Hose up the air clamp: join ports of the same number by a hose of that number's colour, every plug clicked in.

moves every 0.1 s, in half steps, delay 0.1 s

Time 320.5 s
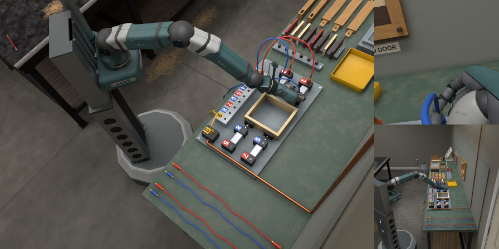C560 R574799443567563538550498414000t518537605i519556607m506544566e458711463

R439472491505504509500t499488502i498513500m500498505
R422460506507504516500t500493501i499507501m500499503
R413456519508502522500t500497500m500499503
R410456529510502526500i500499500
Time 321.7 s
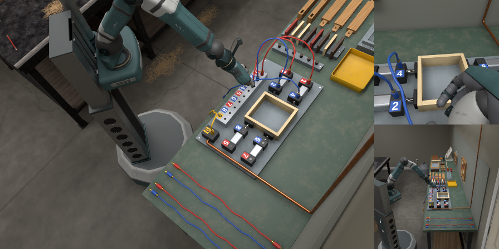C560 R518775456537580548537535414015t517526606i517568608m506543575e427663471

R404510540507502519500
R406524540505500515500
R408538541504500511500
R412548539505500507500
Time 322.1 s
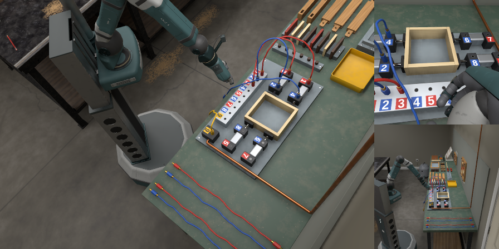C560 R496778465528581551532543415015t517526606i517568608m506543575e417656474

R416554538503500507500
R420560537503498507500
R427570534505498509500
R436578531504500513500
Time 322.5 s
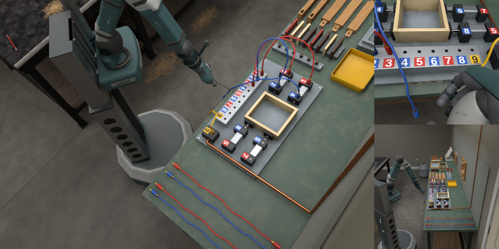C560 R478791473524581554530546417015t517526606i517568608m506543575e417655476

R449588525504498511500
R460596521
R473598514499498492500
R484598507497498481500
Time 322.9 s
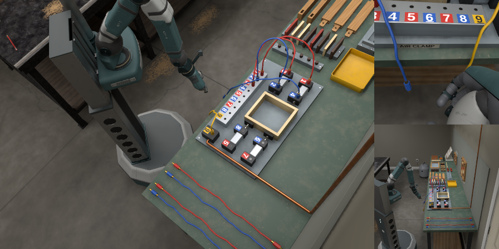C560 R467813479520581555530549418015t517526606i517568608m506543575e437670474

R489586504497500473500
R491572503495500471500
R494554501496500475500
R496538501497500483500
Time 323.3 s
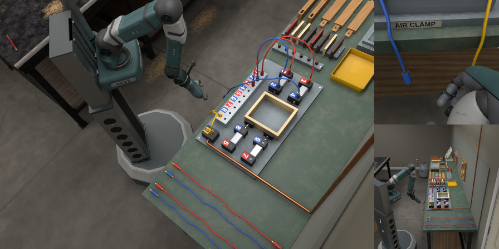C560 R465829480535577553539540417015t517526606i517568608m506543575e453693472

R498520500499500492500
hold
hold
R500500500
R502502498500500498500
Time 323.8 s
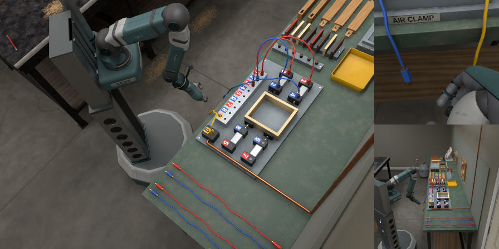C560 R465832480538576553540538416015t517526606i517568608m506543575e455698472

R517506493501504492500
R535512486502508486500
R554518479504512478500
R568522473505514474500
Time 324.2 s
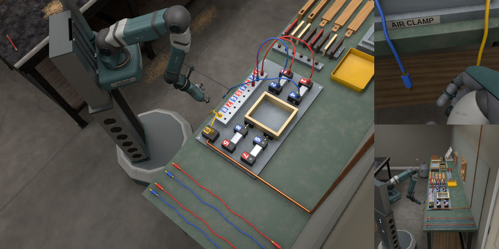C560 R471834478546572552539536415015t517526606i517568608m506543575e457704470

R570522474503512474500
R565522479502510476500
R554518493503504484500
R544514506501498492500
